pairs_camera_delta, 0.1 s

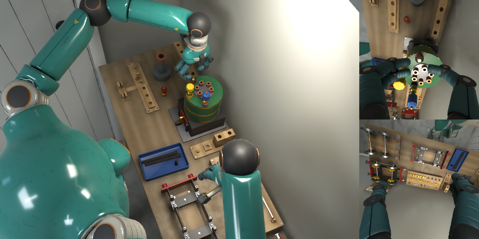R 107 185 898, -1 49 87, -61 -70 38, 126, tips 0 -75 146, 12 74 147, -12 74 147. L 48 -157 1277, -3 48 88, 87 -41 26, 30, tips 0 24 130, 12 -24 131, -12 -23 131. Base. Camera 1277, 2 -48 -87

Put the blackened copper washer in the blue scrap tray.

R: position x=+0 y=+0 z=+0 index index_x=+0 index_y=+0 index_z=+0 middle middle_x=+0 middle_y=+0 middle_z=+0 | L: position x=-1 y=+10 z=+19 rotation rx=+0.0 ry=+0.1 rz=-0.1 grip=-1 thumb thumb_x=+0 thumb_y=+0 thumb_z=+0 index index_x=+0 index_y=+0 index_z=+0 middle middle_x=+0 middle_y=+0 middle_z=+0
